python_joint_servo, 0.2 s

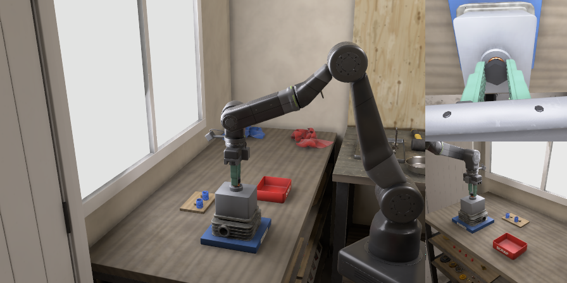R joints -45 30 80 0 70 7, 453 304 202, 0 0 -100, 62 -78 0, 25. Torso joints 438. Base. Camera -633 1105 785, 79 -52 -31, -56 -83 -4
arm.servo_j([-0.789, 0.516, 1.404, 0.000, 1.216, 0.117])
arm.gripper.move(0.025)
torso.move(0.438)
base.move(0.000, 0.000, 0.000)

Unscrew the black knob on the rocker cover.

arm.servo_j([-0.790, 0.517, 1.403, -0.007, 1.221, -0.350])
arm.gripper.move(0.000)
